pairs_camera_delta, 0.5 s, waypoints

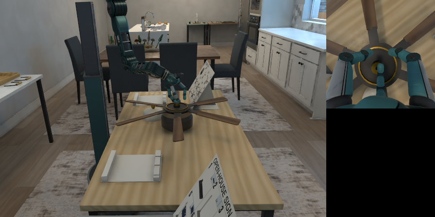R 96 -51 1568, 42 91 2, -88 41 -24, 43, tips 0 -30 152, 26 15 153, -25 15 152. Base. Camera 723, -3 -93 -37

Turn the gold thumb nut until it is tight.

position x=-4 y=+3 z=-1 rotation rx=-0.6 ry=-2.9 rz=+0.7 grip=+14 thumb thumb_x=+0 thumb_y=-1 thumb_z=+0 index index_x=+0 index_y=+0 index_z=+0 middle middle_x=-20 middle_y=+11 middle_z=+4 | base forward=+0 left=+0 turn_left=+0.0
